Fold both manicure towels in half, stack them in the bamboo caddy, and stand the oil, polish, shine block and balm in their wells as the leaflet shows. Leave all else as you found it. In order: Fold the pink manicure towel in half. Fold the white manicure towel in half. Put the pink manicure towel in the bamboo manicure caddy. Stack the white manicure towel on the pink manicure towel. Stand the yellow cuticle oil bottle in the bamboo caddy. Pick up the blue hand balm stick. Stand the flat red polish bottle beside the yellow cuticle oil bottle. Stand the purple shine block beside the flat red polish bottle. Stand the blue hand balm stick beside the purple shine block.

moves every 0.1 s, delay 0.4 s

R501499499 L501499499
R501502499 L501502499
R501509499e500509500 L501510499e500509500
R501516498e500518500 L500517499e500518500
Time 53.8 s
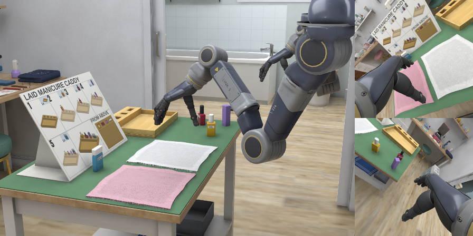C515 R607592733500600500404500529096t515488623i521606624m504606625r487607622l472604602e638582665 L499598593500600500596500471096t515512623i521394624m504394625r487393622l472396602e556599537

R500519498e500521501 L500520499e499521501
R500516499e500519501 L500517499e499519501
R501510499e500512501 L501511498e499513501
R501503499
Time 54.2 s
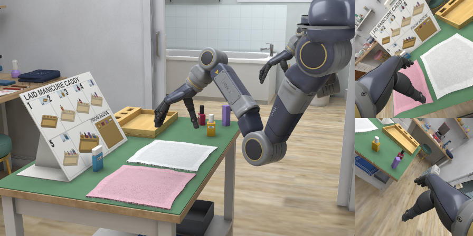C515 R607596733500600500404500529096t515488623i521606624m504606625r487607622l472604602e638586665 L500602593500600500596500471096t515512623i521394624m504394625r487393622l472396602e557603537

hold
hold
hold
hold
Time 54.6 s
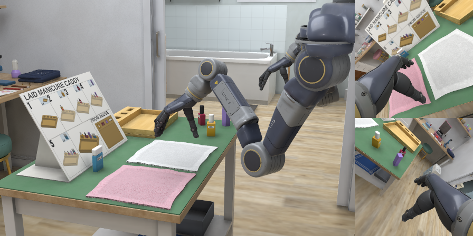C515 R607601733500600500404500529096t515488623i521606624m504606625r487607622l472604602e638591665 L499607593500600500596500471096t515512623i521394624m504394625r487393622l472396602e556608537

hold
Li501500500r500507501l500501500
Li502500500m501500500r500533498l502518507
Lm502500500r502561474l505549500
Li502500500r502553453l507562474
Lr504528453l505541454
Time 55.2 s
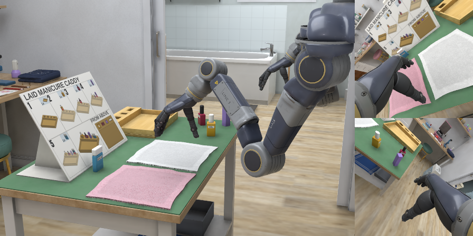C515 R607601733500600500404500529096t515488623i521606624m504606625r487607622l472604602e638591665 L499607593500600500596500471096t515512623i521394624m504394625r487393622l472396602e556608537

Lr502506474l503514463
Lr500501492l500499483
Lr500500495l501499493
hold
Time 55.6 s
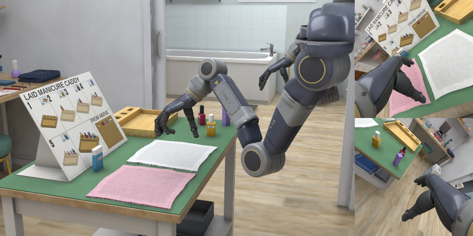C515 R607601733500600500404500529096t515488623i521606624m504606625r487607622l472604602e638591665 L499607593500600500596500471096t515512623i524395624m506394625r490458585l478457590e556608537

Ri501500500r500494501l500499500 Lr500500498l500500498
Ri502500500m501500500r500467498l502482507 Lr500500499
Rm502500500r502439474l505451500
Rm502500500r502446453l507438474
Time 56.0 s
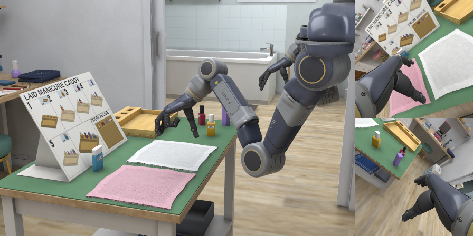C515 R607601733500600500404500529096t515488623i521606624m504606625r487607622l472604602e638591665 L499607593500600500596500471096t515512623i524395624m506394625r490460568l479461561e556608537

Ri501500500r504472453l505458452
Rl503486463
Rl500502483
Rl500501496
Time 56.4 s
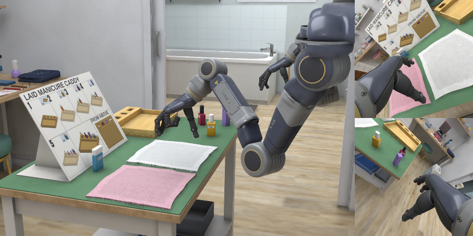C515 R607601733500600500404500529096t515488623i523605624m505606625r487554607l474566607e638591665 L499607593500600500596500471096t515512623i524395624m506394625r490460566l478461560e556608537

Rr500500498l500501497 L500499500
Rr500501496l501500498 L498499502500502500500
Rr500501497 L495499506501505501500e493497499
L490499510501507501500e486495496
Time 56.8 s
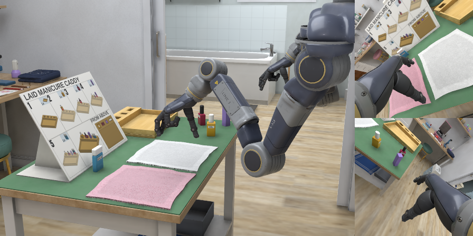C515 R607601733500600500404500529096t515488623i524605624m506606625r490539570l478539562e638591665 L499607593500600500596500471096t515512623i524395624m506394625r490460566l478461560e556608537

L485499513501510501500e481493495
L480500514501513501500e477491492
L476502513501514501500e473488488
L471505509501514501500e470486483
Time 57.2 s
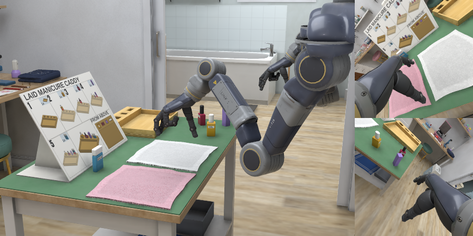C515 R607601733500600500404500529096t515488623i524605624m506606625r490540566l479539560e638591665 L498607596500600500594501466096t515512623i524395624m506394625r490460566l478461560e553607537

L467508502501513501500e469484477
L463512492501511500500e469482472
L459515481500508499500e470480467
L456518470500505498500e473479463
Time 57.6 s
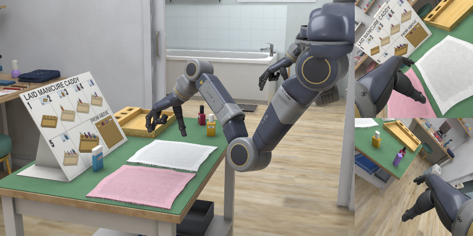C515 R607601733500600500404500529096t515488623i524605624m506606625r490540566l479539560e638591665 L488608602498600501586502449096t515512623i524395624m506394625r490460566l478461560e541602532

L454519459501502498500e477479460
L455519449501499498500e482479459
L457518443501496498500e487479460
L462516440501494498500e492480463
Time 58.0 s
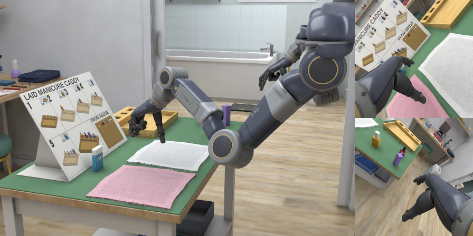C515 R607601733500600500404500529096t515488623i524605624m506606625r490540566l479539560e638591665 L471614598500600500577500437096t515512623i524395624m506394625r490460566l478461560e528593518

L468513441501493499500e496483467
L474509447501493500500e498486473
L481506458501494500500e499489480
L488504472500496500500e499492488
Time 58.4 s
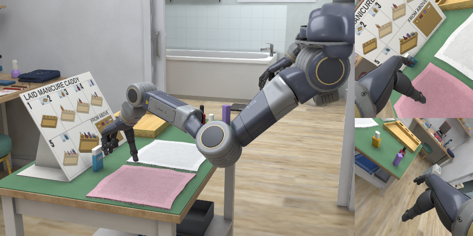C515 R607601733500600500404500529096t515488623i524605624m506606625r490540566l479539560e638591665 L451623576503600501579498439096t515512623i524395624m506394625r490460566l478461560e522584501

L495502486500498500500e500496495
hold
hold
hold
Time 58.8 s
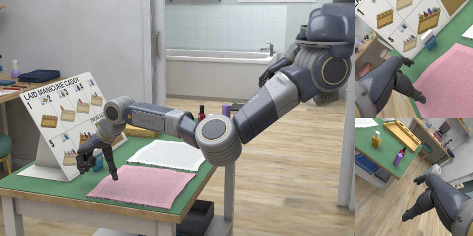C515 R607601733500600500404500529096t515488623i524605624m506606625r490540566l479539560e638591665 L441627555504600503585498447096t515512623i524395624m506394625r490460566l478461560e522579491

hold
hold
L501499499
L502499499
hold
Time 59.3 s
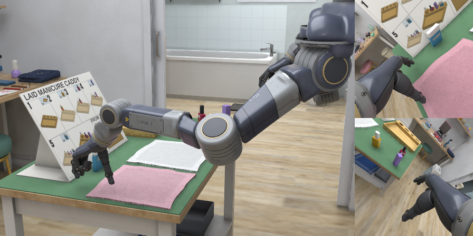C515 R607601733500600500404500529096t515488623i524605624m506606625r490540566l479539560e638591665 L440627553504600503585498448096t515512623i524395624m506394625r490460566l478461560e522579491

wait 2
R496499495
R490500491t500504501i500493501m500496500
R480501484t500512501i500485501m500488500
R472501478500499500500i500486500m500488500
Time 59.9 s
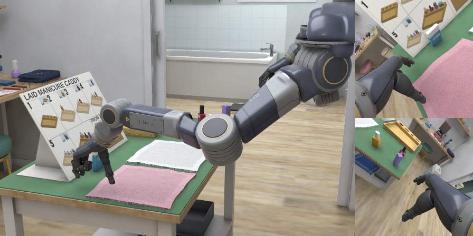C515 R607601733500600500404500529096t515488623i524605624m506606625r490540566l479539560e638591665 L440627553504600502585498448096t515512623i524395624m506394625r490460566l478461560e522579491

R464501472t500513500i500489500m500488500
R459502469500499500500t500512500i500488500m500488500
R457502468t500513500i500488500m500488500
R457502468499499501500t500513500i500488500m500488500
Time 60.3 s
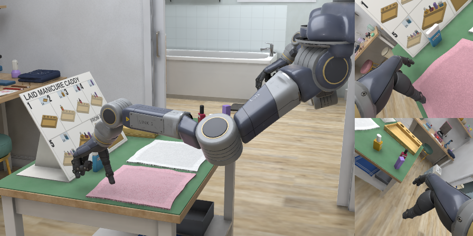C515 R598602727500600500404500528080t515498624i524591625m506596625r490540566l479539560e635595662 L440627553504600502585498448096t515512623i524395624m506394625r490460566l478461560e522579491

R458502467499498501500t500511500i500495500m500488500 L501499499
R458502467t500508500i500495500m500495500e487509492
R458502468500499500500t500502500m500495500e488507494
R458502468500499500500t500498500i500499500m500499500
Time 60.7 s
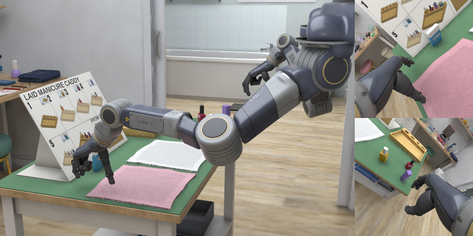C515 R580603713500600500404500527051t515513624i524577625m506581625r490540566l479539560e628602657 L440627553504600502585498448096t515512623i524395624m506394625r490460566l478461560e522579491

R458502468499499500500t500508498i500495499m500494498r500500498l500500499
R457502468t500502500i501500500m500499500r500500499
R457503468500499500500t500508499i500496499m500496499
R458503468500498501500t500498501i500502501m500502501r500500501l500500501 L501499499
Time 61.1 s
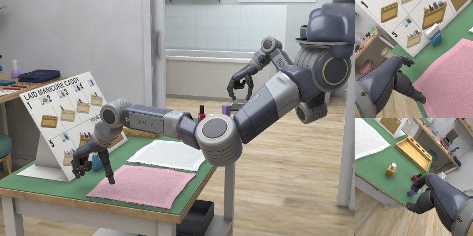C515 R561604700501600499403501525039t515519624i524572625m506573625r490540566l479539560e622605654 L440627553504600503585498448096t515512623i524395624m506394625r490460566l478461560e522579490

R458502468
R458502468500499500500
R459502467500499500500i500501500e480495505
R460501466499499501500t500499500e480494505
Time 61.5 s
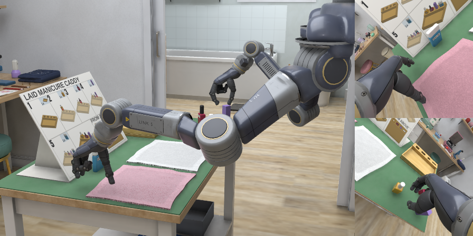C515 R541606686501600498403501523030t515525624i524570625m506570625r490540566l479539559e614606653 L440627553504600503585498448096t515512623i524395624m506394625r490460566l478461560e522579490

R462500464499499501500
R463500463
R463500462500499500500
R464500461
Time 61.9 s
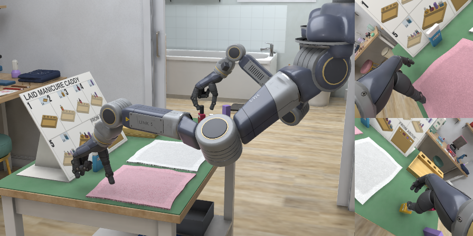C515 R522607672501600498402501522035t515522624i524572626m506572625r490540566l479539560e605605655 L440627553504600503585498448096t515512623i524395624m506394625r490460566l478461560e522579490

R464500461500499501500
R465499461500498501500e470488498
R465500461e469486497
R466503461499499500500
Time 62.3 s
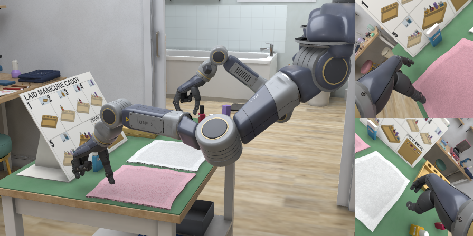C515 R505607655502600498402502521036t515521624i524572626m506572625r490540566l479539560e593601655 L440627553504600503585498448096t515512623i524395624m506394625r490460566l478461560e522579490

R467507461
R468510461500499501500
R470513460
R471516460500499501500
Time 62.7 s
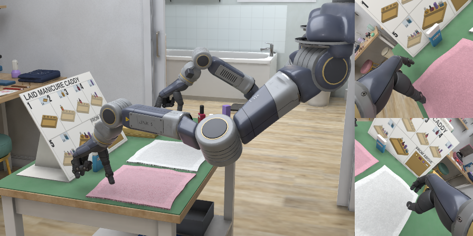C515 R489608638502600497402502519036t515521624i524572626m506572625r490540566l479539560e579596653 L440627553504600503585498448096t515512623i524395624m506394625r490460566l478461560e522579490

R471518460499499501500
R471519461499499501500e476488479
R472519461
R472518461500499500500
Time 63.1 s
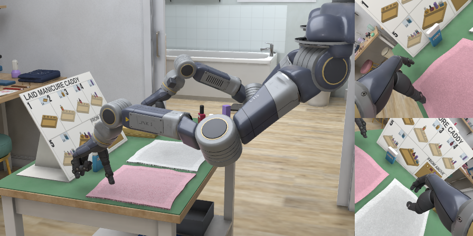C515 R475614621502600497402502517036t515521624i524572626m506573625r490540566l479539560e568592645 L440627553504600503585498448096t515512623i524395624m506394625r490460566l478461560e522579490

R475516465
R479513471499499501500
R486509480
R492506488
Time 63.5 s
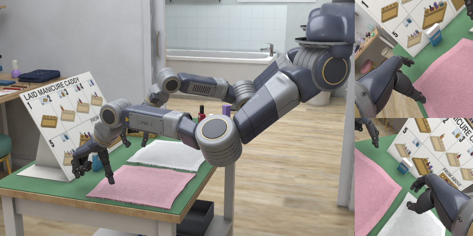C515 R462622603502600497401503516036t515521624i524572626m506573625r490540566l479539560e557586634 L440627553504600503585498448096t515512623i524395624m506394625r490460566l478461560e522579490

R496502495
hold
hold
hold
